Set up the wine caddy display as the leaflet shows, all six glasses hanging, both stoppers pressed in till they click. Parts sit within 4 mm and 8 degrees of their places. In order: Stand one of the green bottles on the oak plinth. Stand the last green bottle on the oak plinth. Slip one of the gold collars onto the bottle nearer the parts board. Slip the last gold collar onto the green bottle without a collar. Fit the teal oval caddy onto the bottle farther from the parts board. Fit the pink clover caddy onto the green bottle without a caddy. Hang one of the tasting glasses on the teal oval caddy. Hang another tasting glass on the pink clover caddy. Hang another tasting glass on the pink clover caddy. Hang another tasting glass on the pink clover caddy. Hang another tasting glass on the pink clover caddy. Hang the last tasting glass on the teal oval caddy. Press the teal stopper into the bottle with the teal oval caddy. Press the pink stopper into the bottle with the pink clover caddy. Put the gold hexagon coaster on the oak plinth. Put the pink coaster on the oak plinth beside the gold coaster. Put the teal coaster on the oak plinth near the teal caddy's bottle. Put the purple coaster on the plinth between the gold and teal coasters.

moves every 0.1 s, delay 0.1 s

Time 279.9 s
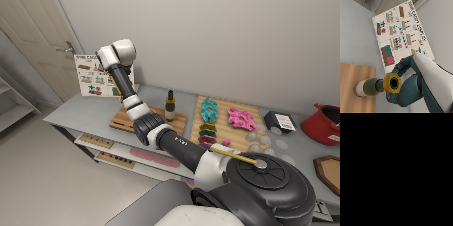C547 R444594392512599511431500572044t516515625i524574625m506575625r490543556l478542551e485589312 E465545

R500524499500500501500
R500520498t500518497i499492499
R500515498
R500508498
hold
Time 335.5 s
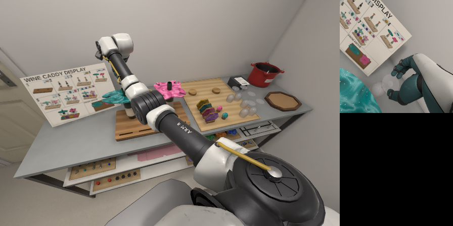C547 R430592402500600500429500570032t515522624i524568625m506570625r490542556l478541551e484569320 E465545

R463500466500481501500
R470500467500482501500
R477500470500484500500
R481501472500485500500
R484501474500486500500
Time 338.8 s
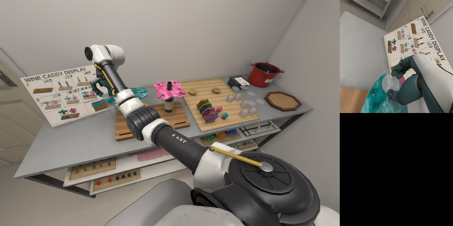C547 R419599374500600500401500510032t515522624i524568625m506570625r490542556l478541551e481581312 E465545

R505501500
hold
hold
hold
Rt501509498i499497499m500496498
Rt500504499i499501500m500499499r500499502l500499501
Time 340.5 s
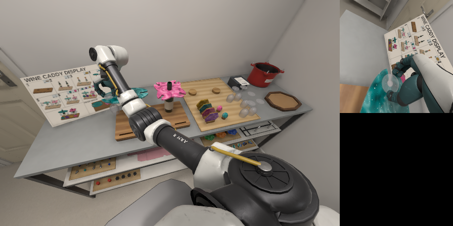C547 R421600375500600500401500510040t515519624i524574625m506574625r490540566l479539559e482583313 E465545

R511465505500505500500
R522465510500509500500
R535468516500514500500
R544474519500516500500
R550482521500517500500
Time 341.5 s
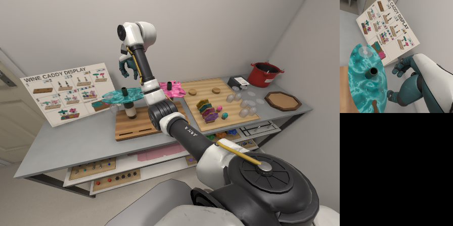C547 R458581391500600500413500549040t515519624i524574625m506574625r490540566l479539559e502585326 E465545

R555500518500513500500
R555501517500512500500
R555502517500512499500
R555502516500511499500
R555505514500509500500
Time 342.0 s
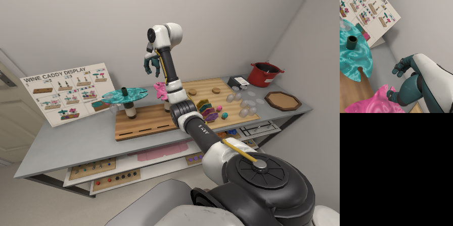C547 R483582399500600500424500565040t515519624i524574625m506574625r490540566l479539559e518588330 E465545

R556508512500507500500
R556512509501505500500
R556515507500504500500
R556517505500503500500
R555517505500503500500
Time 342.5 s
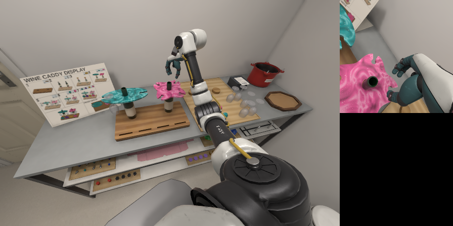C547 R511588405500600500432500574040t515519624i524574625m506574625r490540566l479539559e545590330 E465545

R554518504500503500500
R554518504500503500500
R554519504500503500500
R555519504501504500500
R555518504501504500500
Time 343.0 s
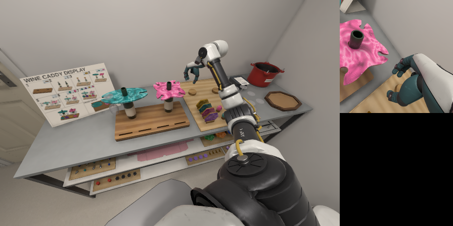C547 R538598408500600500436500577040t515519624i524574625m506574625r490540566l479539559e574586322 E465545

R555518505500503500500
R554517505500503500500
R551517505500503500500
R547514504501503499500
R540511503
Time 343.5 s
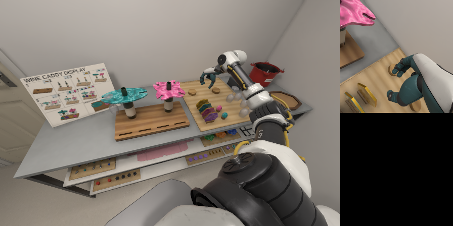C547 R568609412500600500441500581040t515519624i524574625m506574625r490540566l479539559e591574314 E465545

R532508502500502500500
R523504502
R513502500
hold
hold
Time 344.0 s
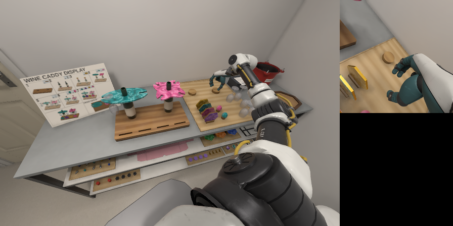C547 R580612413499600500443500582040t515519624i524574625m506574625r490540566l479539559e590573315 E465545

hold
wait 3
R499498497
hold
R499498497
hold
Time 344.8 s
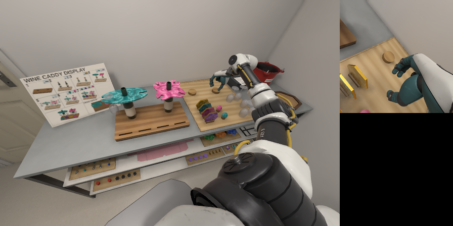C547 R580612413500600500443500582040t515519624i524574625m506574625r490540566l479539559e590573315 E465545

hold
hold
B500495497
B499487491
B498478484
B497471479
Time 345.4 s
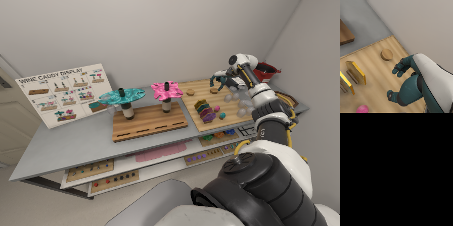C547 R581612413500600500443500582040t515519624i524574625m506574625r490540566l479539559e590573315 E465545

B496465475
B496461473
B496460471
B496462472
B496465474
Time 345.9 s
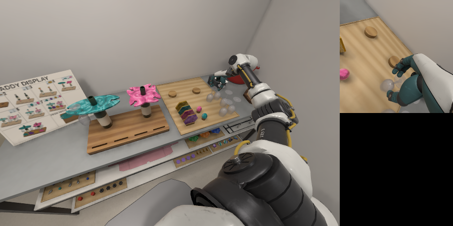C547 R580613413500600500443500582040t515519624i524574625m506574625r490540566l479539559e587573314 E465545

B496470479
B497477484
B499486490
hold
hold
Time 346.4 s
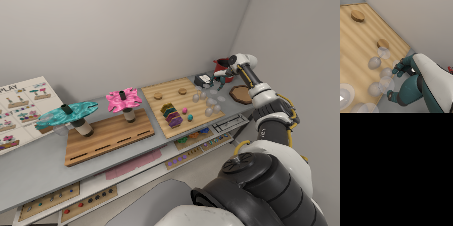C547 R579613413499600500443500582040t515519624i524574625m506574625r490540566l479539559e589573314 E465545

hold
hold
hold
hold
hold
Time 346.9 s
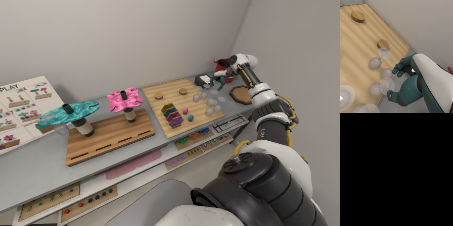C547 R580612413500600500443500582040t515519624i524574625m506574625r490540566l479539559e590573315 E465545

hold
hold
hold
hold
R499495500500501500500
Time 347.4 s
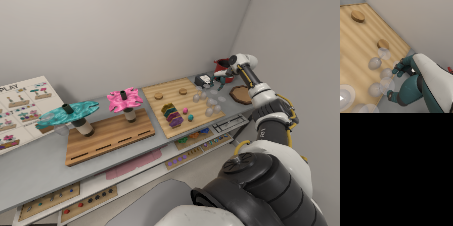C547 R580612413500600500443500582040t515519624i524574625m506574625r490540566l479539559e590573315 E465545

R498491502
R498488503500501500500
R499489502
R499495500
R500501497
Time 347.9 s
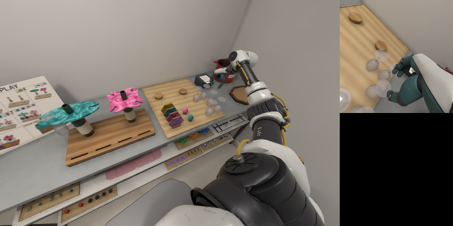C547 R580609415500600500444500583040t515519624i524574625m506574625r490540566l479539559e587574317 E465545

R501506495
R501507494501499500500
R500505495
hold
hold
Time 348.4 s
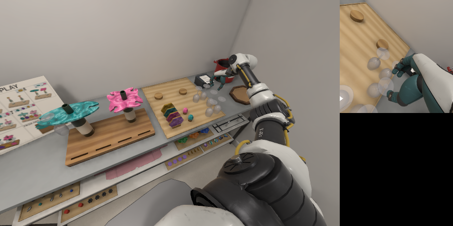C547 R580612414500600500443499582040t515519624i524574625m506574625r490540566l479539559e589574316 E465545

hold
R500507498500500499500
R500516498
R500519498
R500515498
R499508498
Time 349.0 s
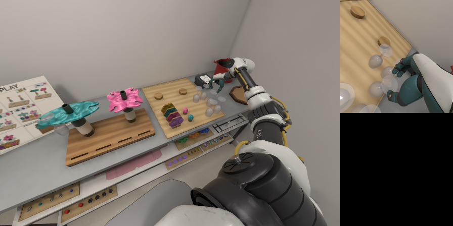C547 R580618414500600500443500582040t515519624i524574625m506574625r490540566l479539559e588576316 E465545

hold
hold
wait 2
Rt500505500i500495500m500495500
hold
Ri500495500m500495500
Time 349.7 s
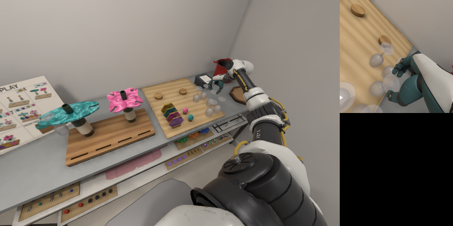C547 R580620414501600500443500582039t515520624i524573625m506573625r490540566l479539559e587577316 E465545

Rt500505500i500495500m500499500
Rt501501500i500499500
Rt501505499i499498499m500497499r500500499l500500499
R500499498t501510498i499497499m500495498r500500497l501500497
hold
Rr500500497
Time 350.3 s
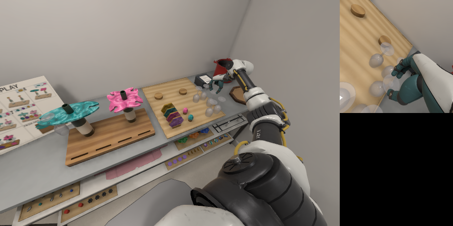C547 R580620414501600500443500582032t515522624i523568625m506571625r490540565l479539558e587577316 E465545

Rr500500497l501500498
Rl500500498
Rr500500497l500500498
Rr500500497l500500498
R499497498
R497491497r500501498l500501498
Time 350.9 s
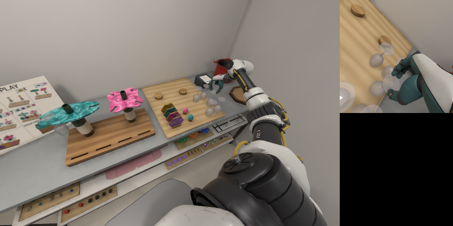C547 R580620414500600500443500582032t515522624i523568625m506571625r490540559l479539554e587577316 E465545

R493482496500499500500
R482475493500496500500
R469472489500494500500r500501499l500501499
R458473484500492500500
R452474483500491500500
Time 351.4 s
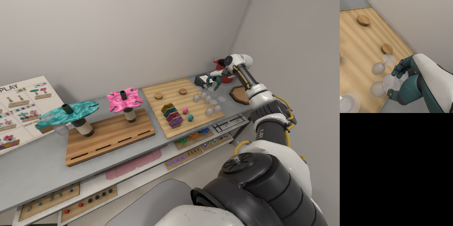C547 R572611412501600500438500579032t515522624i523568625m506571625r490541557l478541552e590575315 E465545

R448476484500490500500r499501499l500501499
R446477486500491501500
R445480489500493501500
R444483492500495500500r500501499
R442485495500496500500
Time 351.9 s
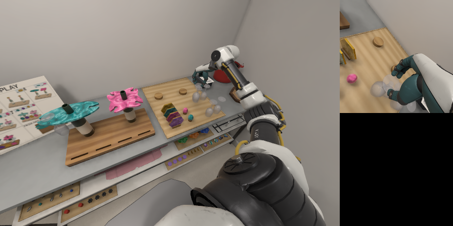C547 R543600406501600500427500569032t515522624i523568625m506571625r490542556l478542551e581581319 E465545

R442487498
R441489500
R442491501
R442492501
R442493500
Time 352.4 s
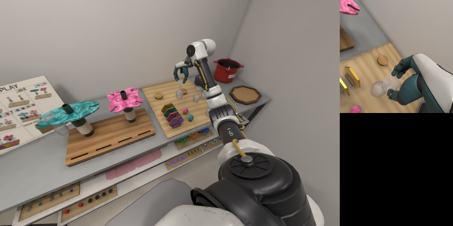C547 R514595406500600500426500567032t515522624i523568625m506571625r490543556l478542551e550592328 E465545

R442494500
R442494499
R441495499500499500500
R441495498
R441496498
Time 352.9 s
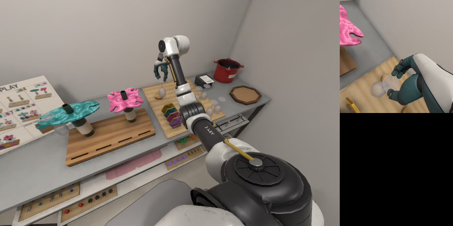C547 R488594407500600499426501567032t515522624i523568625m506571625r490543556l478542551e526591330 E465545

R441496498
R442497497
R442497496501499500500
R442497495
R441497493501498500500
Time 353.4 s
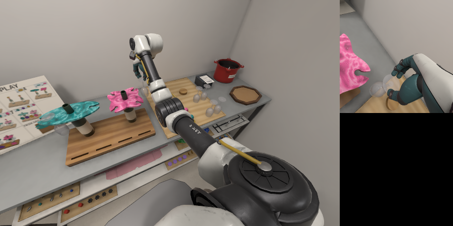C547 R456593406500600499425501566032t515522624i523568625m506571625r490543556l478542551e499580326 E465545

R442498490501497500500
R443499488501496500500
R444500483501495501500
R447500478501493501500
R452502470500490501500
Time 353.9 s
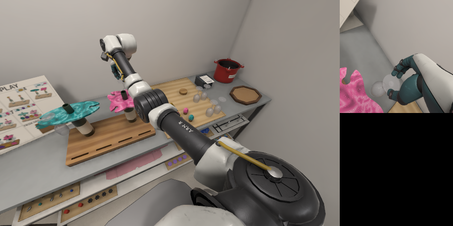C547 R431593401500600500421500561032t515522624i523568625m506571625r490543556l478542551e487569322 E465545

R460503465500488500500
R471505463500488500500
R482506466501490500500
R496506473500493501500
R505505480500495500500
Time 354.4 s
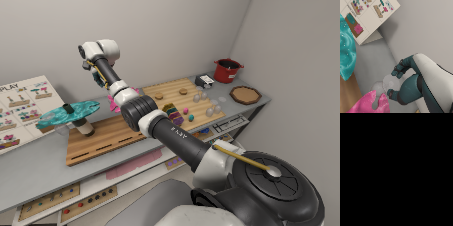C547 R415596386500600501411500545032t515522624i523568625m506571625r490543556l478542551e479571314 E465545

R507503489
hold
hold
hold
hold
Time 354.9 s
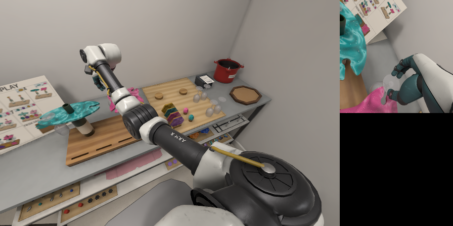C547 R417598383500600500410500543032t515522624i523568625m506571625r490543556l478542551e479578312 E465545

R500498498
hold
hold
R500498499
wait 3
R504500496500500501500
R509502494
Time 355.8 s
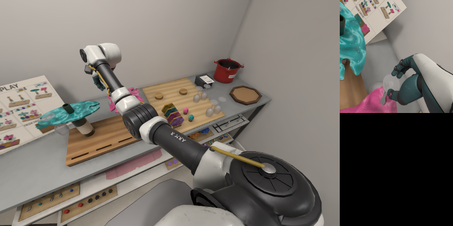C547 R417598383500600500410500543032t515522624i523568625m506571625r490543556l478542551e479577312 E465545

R512503493
R513501493
R513500494
R512500494
R511501495
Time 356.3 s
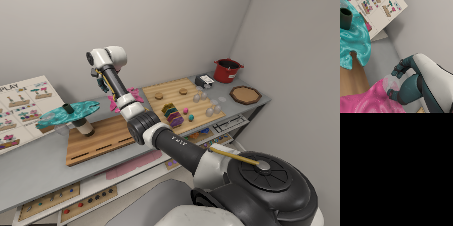C547 R424600380499600500410499543032t515522624i523568625m506571625r490543556l478542551e481586310 E465545

R510501496
R506501497
hold
hold
hold
Rt501509498i500497499r500500501l500500501
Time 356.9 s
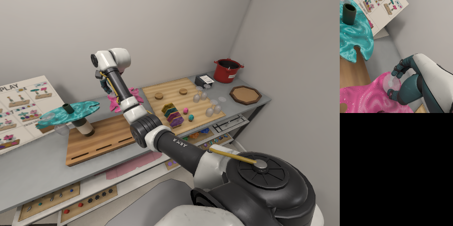C547 R426601379500600500410500543032t515522624i523568625m506571625r490543556l478542551e483589310 E465545

Rt501504499i500501500m500498499r500500503
Rt500499500i500505500m500502500r500498508l501498505
Rt500497500i500506500m500503500r500499506l501497507
Rt500496500m500503500
Rr500500502l500499504
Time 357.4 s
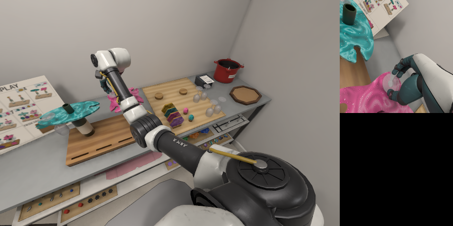C547 R426600379500600500410500543038t515520624i524574625m507574625r490541563l479539558e483588310 E465545

Rr500500502
hold
Rr500500502
Rr500499501
Rr500499501
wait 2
R500490499
R502482500
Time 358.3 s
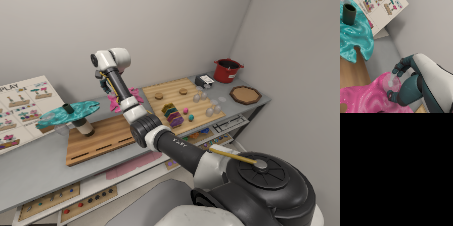C547 R426600379500600500410500543041t515519624i524574625m507575625r490540566l478539559e482588310 E465545

R508478505500501500500
R515481511500502500500
R526485519500504500500
R535488523500506500500
R544494524500508500500
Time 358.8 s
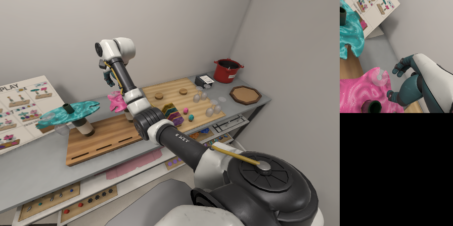C547 R436592387500600500412500547041t515519624i524574625m507575625r490540566l478539559e487584316 E465545

R549499521500509500500
R553504519500510500500
R554505517500511500500
R554507517500511499500
R554508516500510499500
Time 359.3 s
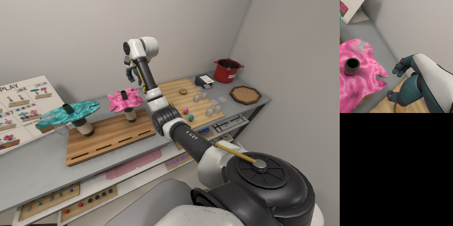C547 R459594396499600500420499560041t515519624i524574625m507575625r490540566l478539559e500590322 E465545

R554509516500509500500
R553509515500508500500
R554508515500507500500
R554508515500505499500
R553508515500503500500
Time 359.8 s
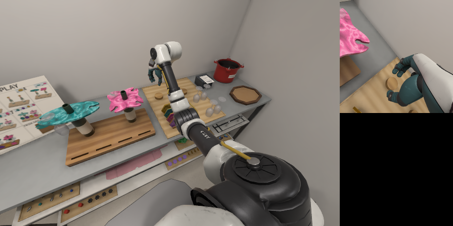C547 R488599405500600500430500571041t515519624i524574625m507575625r490540566l478539559e525596327 E465545

R554508516500502500500
R554509516500502500500
R554508515501503500500
R553508514501503500500
R554508515500504500500
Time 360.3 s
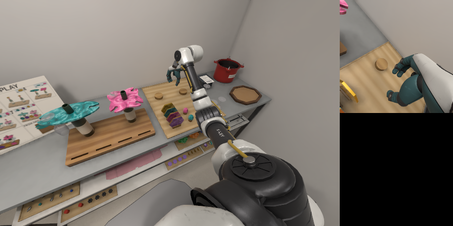C547 R513604412500600500433500574041t515519624i524574625m507575625r490540566l478539559e543595328 E465545

R554508515500504500500
R554509515500505500500
R553508514501505499500
R550507513501505499500
R544506512501504500500
